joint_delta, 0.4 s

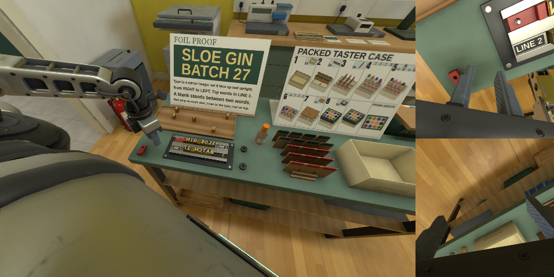R joints 154 85 -128 129 -70 107 -135, 286 -339 256, 0 0 -100, 0 100 0, 110. L joints 52 98 -71 136 -100 74 24, 262 357 68, 0 0 -100, -27 -96 0, 29. Torso joints 408. Base. Head 32 52. Camera 104 39 454, 53 32 -79, 52 -85 0

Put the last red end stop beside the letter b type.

R501498501498503501500500 L500636409505506390745501 T498 B500500500 E500500
